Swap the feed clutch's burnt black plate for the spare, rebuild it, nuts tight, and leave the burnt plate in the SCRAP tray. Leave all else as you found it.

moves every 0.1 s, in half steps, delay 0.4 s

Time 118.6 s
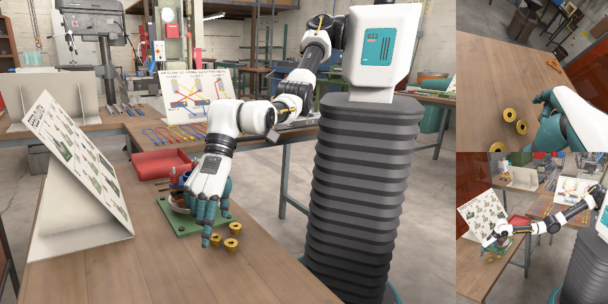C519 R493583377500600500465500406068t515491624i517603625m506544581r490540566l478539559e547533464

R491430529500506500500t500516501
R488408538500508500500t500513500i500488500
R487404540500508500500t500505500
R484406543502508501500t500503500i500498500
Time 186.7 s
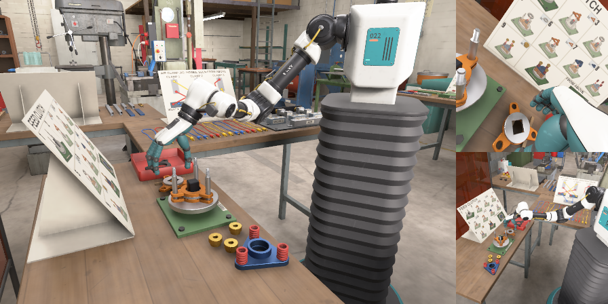C519 R460579443500600500411500454075t515502625i521591626m504592625r488592622l472593608e526550520

R500512500
R503502499
hold
hold
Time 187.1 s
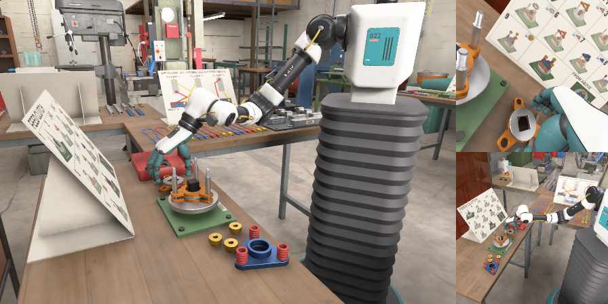C519 R460586444500600500411500454075t515502625i521591626m504592625r488592622l472593608e528552520

hold
hold
R503496499
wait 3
Rt500511500i500489500m500488500r500489500l500489501
hold
Rt500510500i500489500m500488500r500489500l500488501
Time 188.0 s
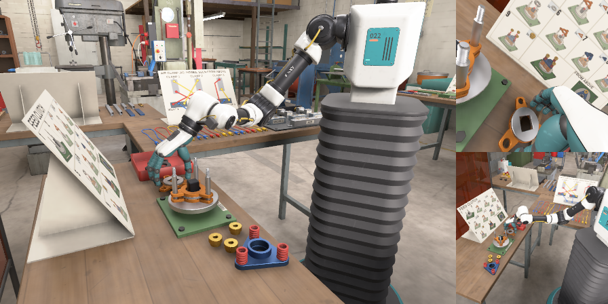C519 R460588444500600500411500454075t515502625i521591626m504592625r488592622l472593608e529553519

Rt500509500l500495500
Rt500498500i500500499m500499500r500494500l500496500
Rt501506499i500496499m500499499
Rt501515498i500491499m500497499
Rt502523496i499487499m500495499
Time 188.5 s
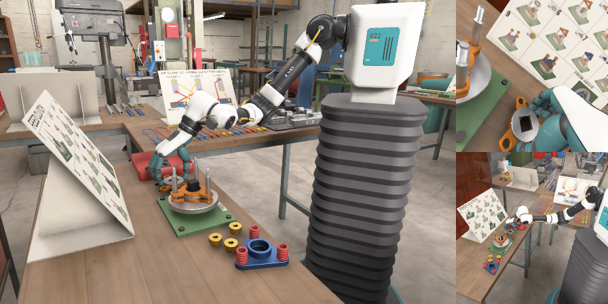C519 R460588444500600500411500454055t515511625i521582626m504580625r488581622l473582609e529553519

Rt501520497
Rt502522496i499483498m500492499r500496500l500496500
Ri500482498
hold
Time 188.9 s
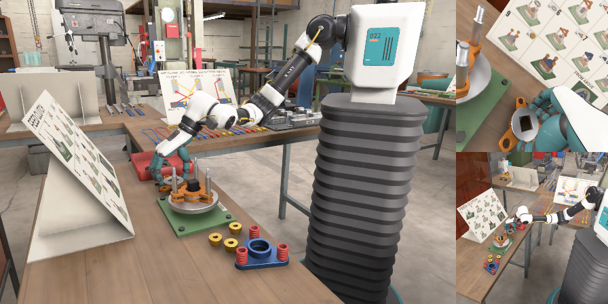C519 R460588444500600500411500454051t515513624i521581625m504578625r488576622l473578609e529553519

hold
R504482501
R505464498
R510440485500508500500
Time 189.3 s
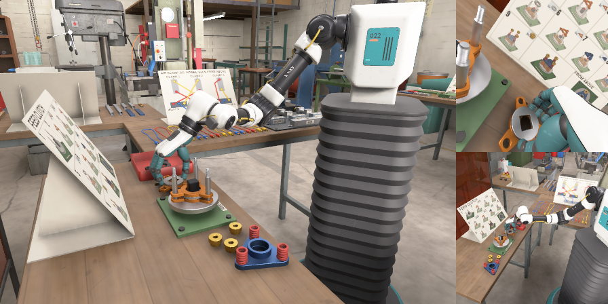C519 R460588444500600500411500454049t515515624i521581625m504576625r488573622l472575609e529553519

R518422470500516500500
R529412453500524500500
R535410443500530500500
R538412440500534500500
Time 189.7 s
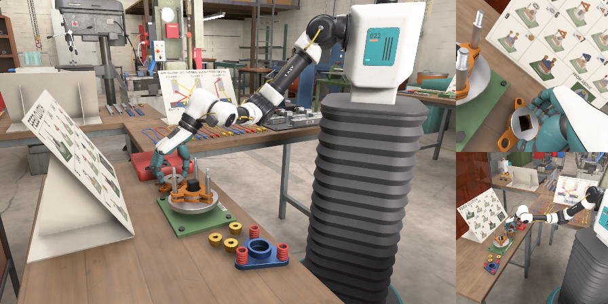C519 R460585443500600500411500454049t515515624i522581626m504576625r488572622l472574609e528552520

R538416440500534500500
R539434438502536501500
R540458434502538501500
R543482433501538498500
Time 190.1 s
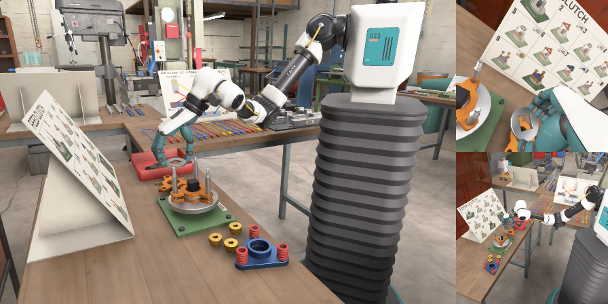C519 R465569435500600499405500468049t515515624i522581626m504576625r488572622l472574609e531552504

R540498434500536500500
R533520446500530500500
R525538463499520502500
R515554482500510500500
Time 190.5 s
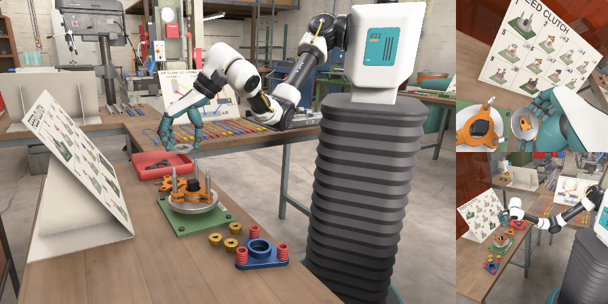C519 R472556422500600500400500494049t515515624i522581626m504576625r488572622l472574609e539547480

R508558497500504500500
R504538501
hold
hold
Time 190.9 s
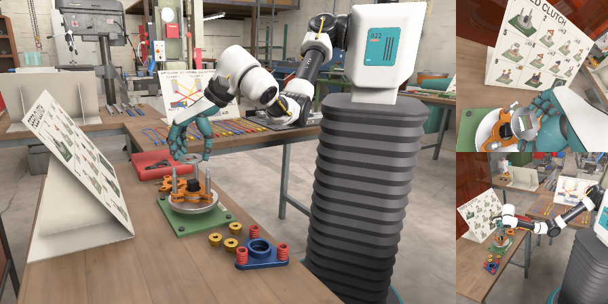C519 R479560411500600500401500515049t515514624i522581626m504576625r488572622l472574609e547542467

hold
hold
R501502503497502501500
R503508503497504503500
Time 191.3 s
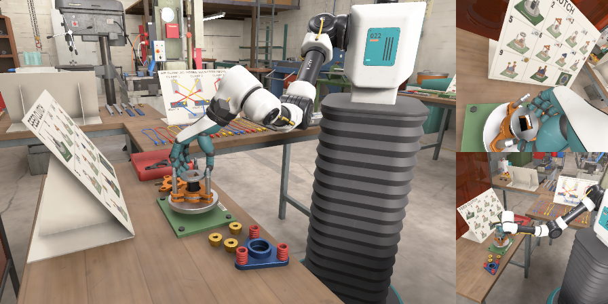C519 R479568410500600500401500517049t515514624i522581626m504576625r488572622l472574609e549544468

R503508503
hold
hold
hold
R504494501499502502500
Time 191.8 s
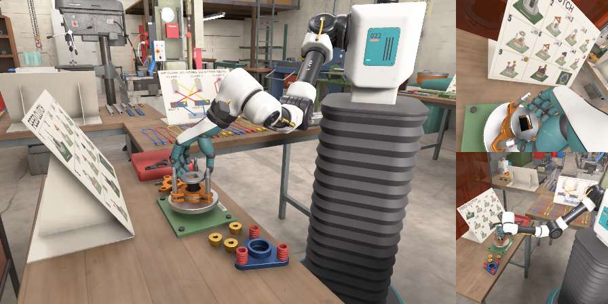C519 R479570410499600499402500519049t515514624i522581626m504576625r488572622l472574609e549545469

R504496501
R504500501
R502504501
R502504501
R502504501
hold
